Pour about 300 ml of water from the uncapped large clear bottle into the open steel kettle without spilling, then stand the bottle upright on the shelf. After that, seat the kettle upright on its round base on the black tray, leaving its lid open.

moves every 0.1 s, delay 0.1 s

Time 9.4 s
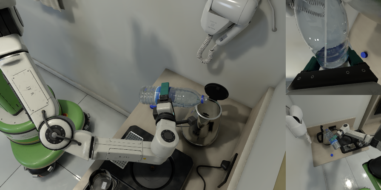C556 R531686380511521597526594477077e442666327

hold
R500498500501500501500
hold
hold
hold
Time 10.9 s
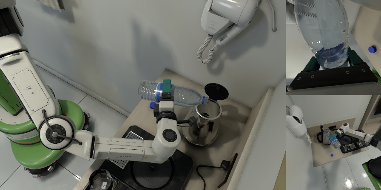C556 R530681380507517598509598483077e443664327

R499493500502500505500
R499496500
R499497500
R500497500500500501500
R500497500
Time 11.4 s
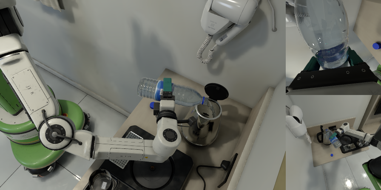C556 R530679380506515599502599485077e443664326

hold
R499498500500500501500
R499497500
R500497500501500501500
R500497500
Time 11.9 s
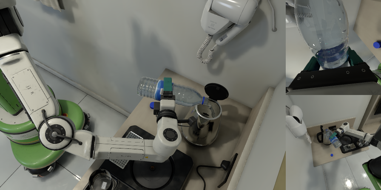C556 R530679380506515599501599485077e443663326

hold
R500497500
R500497500500500501500
hold
R499497500501500501500
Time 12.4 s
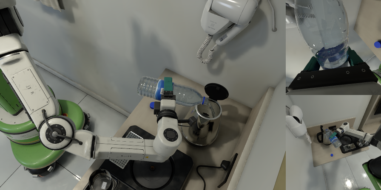C556 R530678380506515599499599485077e444663326

hold
R500497500500500501500
R500498500500500501500
R499498500
R499498500
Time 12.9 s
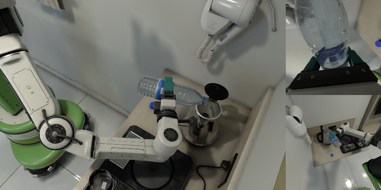C556 R530678380506514599498599486077e444663326

R500497500500500501500
hold
hold
R499498500501500501500
R499497500
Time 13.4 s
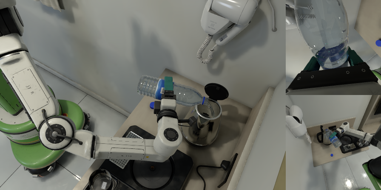C556 R530677380505514599497599486077e444663326

R500497500
R500497500500500501500
hold
hold
R500498500
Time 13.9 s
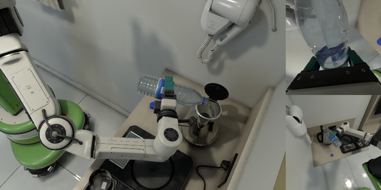C556 R530676380505513599495599487077e444663326

R500497500500500501500
hold
R499498501501500501500
R499498501
R500497500
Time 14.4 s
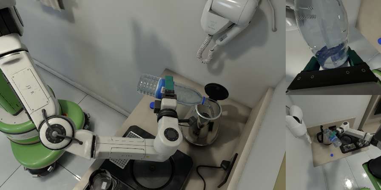C556 R530676380505512599493599488077e444663326

hold
R500498500500500501500
R499499500500500500500
R500506500498500493500
R501514500496500487500
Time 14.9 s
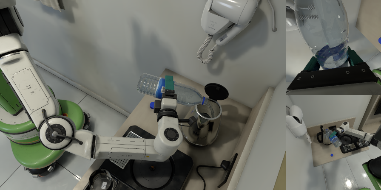C556 R530677380505513599496599487077e444663326

R502517499495500484500
R503515499494500485500
R502509499496500491500
R500503500499500497500
hold
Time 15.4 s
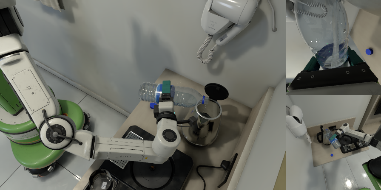C556 R531683380509519598516597480077e443665327

hold
hold
hold
hold
hold
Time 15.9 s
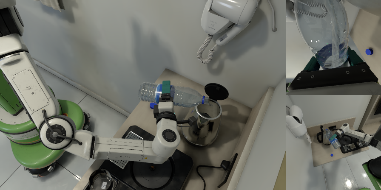C556 R531683380509519598516597480077e443665327

hold
hold
hold
hold
hold
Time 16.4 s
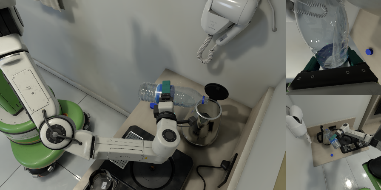C556 R531683380509519598516597480077e443665327

hold
hold
hold
hold
hold
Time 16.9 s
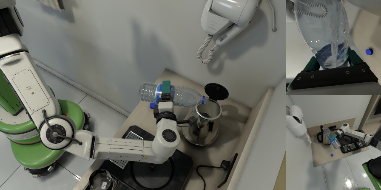C556 R531683380509519598516597480077e443665327

hold
hold
hold
hold
hold
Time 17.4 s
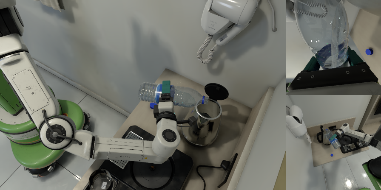C556 R531683380509519598516597480077e443665327

hold
hold
hold
hold
hold
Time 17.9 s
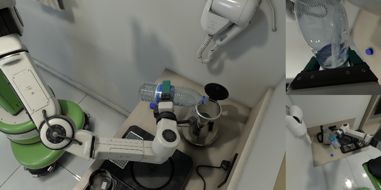C556 R531683380509519598516597480077e443665327

hold
hold
hold
hold
R499500500499500497500
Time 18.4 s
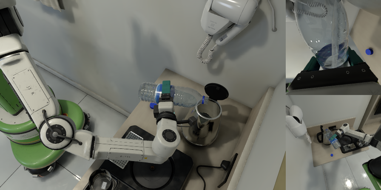C556 R531683380509519598516597480077e443665327

R498502501498500493500
R497504502497500489500
R496505504496500487500
R494505506495500485500
R493505508495499484500
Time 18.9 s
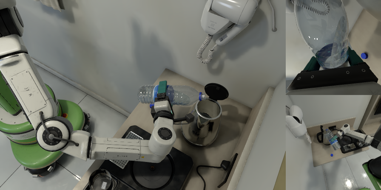C556 R530686381512522597534591475077e440667327

R492505510495499484500
R491505512495499483500
R490505514495499483500
R491505516495499484500
R493506519495498484500
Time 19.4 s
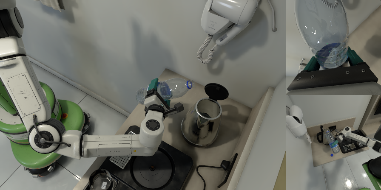C556 R525689388519527594561572467077e432674328

R496507523495497483500
R501507526495497483500
R506508530496497484500
R513509536496497484500
R518509541496496483500
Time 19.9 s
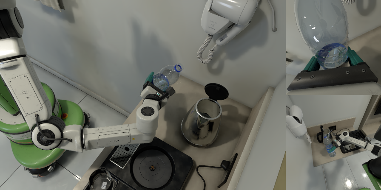C556 R526694402523528593582546465077e429680334

R521508543496496483500
R523508544496496484500
R523505545497496484500
R522505543497496484500
R518512535497498486500
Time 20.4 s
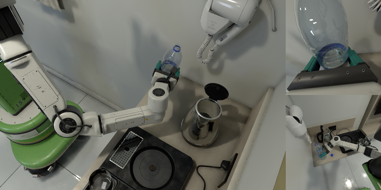C556 R538699428525527593595512472077e445683349

R513521526498499489500
R508523515500499494500
R503519507500499498500
R501513501
R500510500499501499517
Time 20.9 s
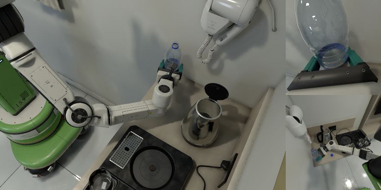C556 R542710436526525593596501473077e448686357

R500506500
hold
hold
hold
hold
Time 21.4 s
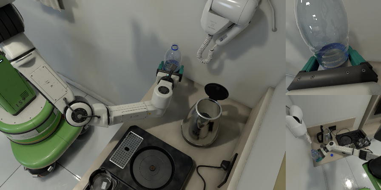C556 R542711436527526593596500472089e448686358

hold
hold
hold
hold
R497496490
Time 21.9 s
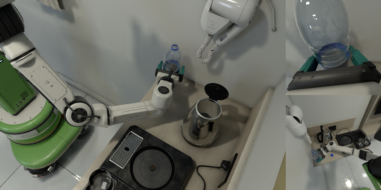C556 R542711436527526593596500472094e448686358

R493493477
R490490464
R488487457
R492485455498503503500
R498485457496508506500
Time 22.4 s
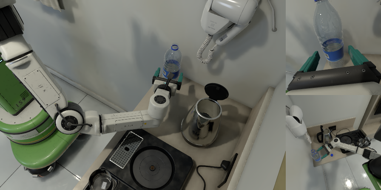C556 R538706417528527592595501470094e440685348

R504486465494512507500
R509488474493513508500
R512490482493514509500
R513491484492515510500e504477476
R514491485493515510500e508473476
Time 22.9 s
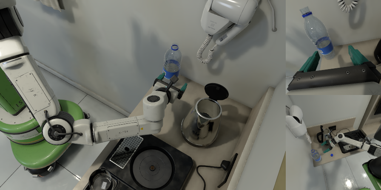C556 R543700403544544578584510447094e437678335

R515492487493515510460e511472479
R515493490494515510460e515471482
R515493490495515510460
R515495491495515510500
R516495492495516511460
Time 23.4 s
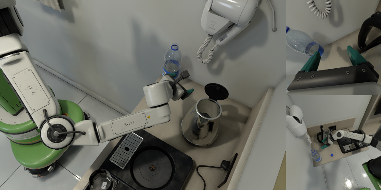C556 R550697398553559561566516426083e443665327

R515496494495516511463
R515497494496516511500
R516497495496516510500
R516497496496516509500
R514497496496517507500
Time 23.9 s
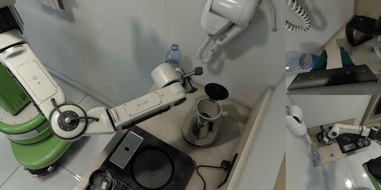C556 R559695395555574539538519410042e456649326

R513498496496518506500
R512498497496519503500
R511498498496519501500
R509499498496519500500
R508499499495519498500
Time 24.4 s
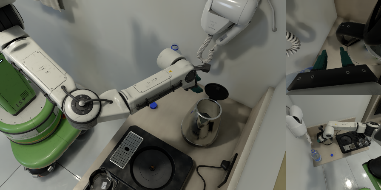C556 R566694393559580512501514401042e468639333

R507499499495518497500
R506499499495518496500
R505499499495518495500
R504499500494518494500
R503499499495517494500
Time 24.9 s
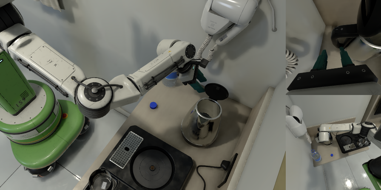C556 R569694392565574483469506405042e475638342

R502500500495514495500
R501500500496511496500
R500499501497507497500e507496510
R500499500499504498500
hold
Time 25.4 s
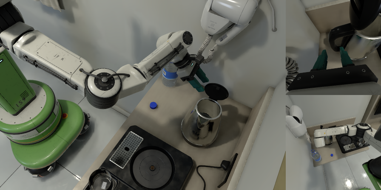C556 R570694392566568468453504412042e479638348

hold
hold
R507505497
R515510493
R522514489
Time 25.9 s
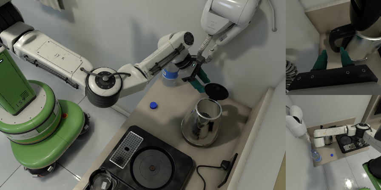C556 R572695391566568468452504412042e479637349

R524515487
R521514488
R516511491500500500500e506497510
R512508493e507493509
R510506495e505495507
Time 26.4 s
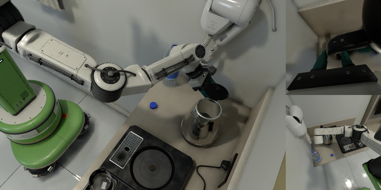C556 R583702386565568467452504412042e482639355

R505503497e503498504
hold
R500499500
R500500500500500500460
R500500500500500500460
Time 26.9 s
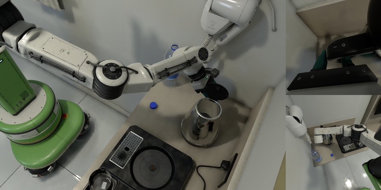C556 R585704385565568467452504412042e483638356

R499500500500500500460
hold
R500500500500500500468
hold
hold
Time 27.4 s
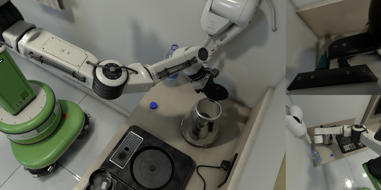C556 R585704385566568468452504412027e483638356

hold
hold
hold
R496495497
R492489494
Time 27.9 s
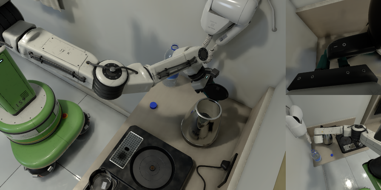C556 R585704385566568468452504412027e483638356

R487482489
R483477487
R476473483
R473472479
R470475475
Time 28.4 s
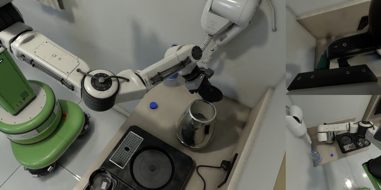C556 R576694378566568469452507412027e478634344

R468479473
R467483470
R467487468
R466491468e472489472
R465494468e470489473
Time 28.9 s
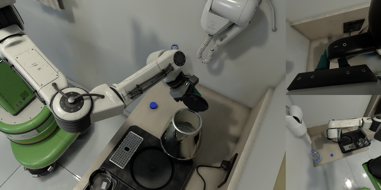C556 R559687362566568469452507412027e464629325

R464499470497501501500e470492476
R464503471497502501500e471496480
R466502474497502502500e471497482
R469499476497502502500e474494485
R475503482e480495489
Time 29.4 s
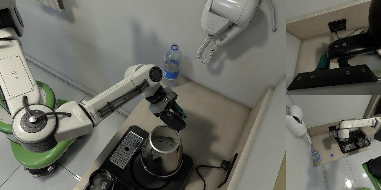C556 R541688347565568467450506414027e445628311

R482508487
R490510493
R495509497496500502500
R498504500
hold
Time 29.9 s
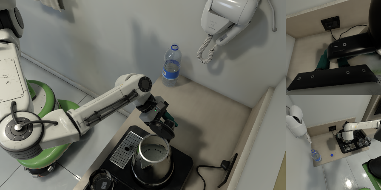C556 R535693342565568467450506414027e437629308

R499497500496500502500
R499497500
hold
hold
R499498500496500502500
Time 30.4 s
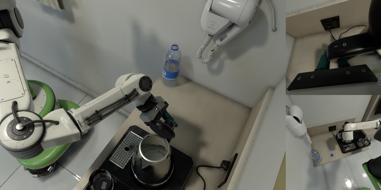C556 R535693342565568466450505414027e438629308

R499499500
R499501500
R498503499
R498503499
R498503500496501502500
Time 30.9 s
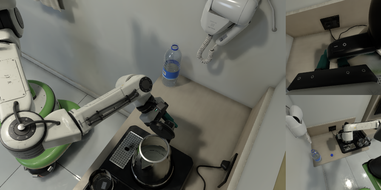C556 R534695342564568465450504414027e438630308

R499502500
R499502500
R499502499
R499502500
R499501500
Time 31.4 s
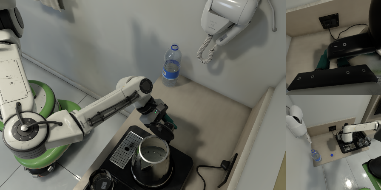C556 R535698342564568464449503414027e439632309

R498500500
hold
hold
hold
R499501500500500500515
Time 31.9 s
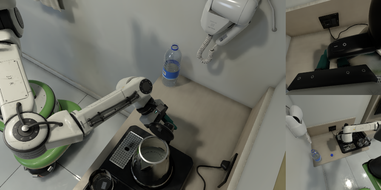C556 R534698342564568464449503414027e438633309

hold
R499501500
hold
R500500500
R500500500500500501500
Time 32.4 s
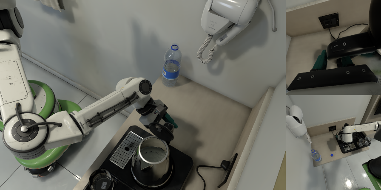C556 R534698342564568464449503414042e438633309

R495496503
R487490508e496494497
R478485514e493489494
R470480518
R467477520
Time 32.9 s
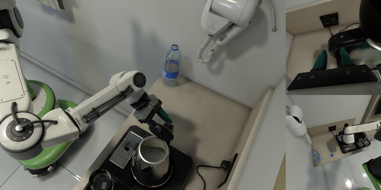C556 R527694346564568464449503414042e437630308

R467477519
R472480517
R480486513
R488492508
R495496503
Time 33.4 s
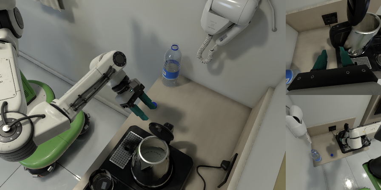C556 R513684355564568464449503414042e433627306

hold
hold
R500500500
Re502495500
hold
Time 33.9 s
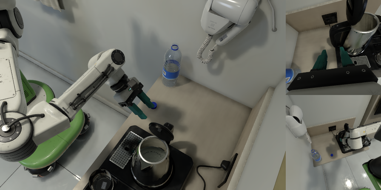C556 R512683355564568464449503414042e433627306

hold
hold
hold
hold
hold
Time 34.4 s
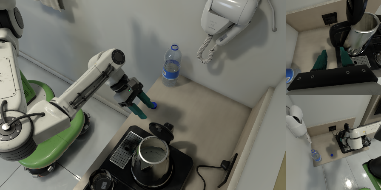C556 R512683355564568464449503414042e433625306

hold
hold
hold
hold
hold
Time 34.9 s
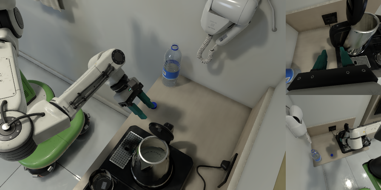C556 R512683355564568464449503414042e433625306

done
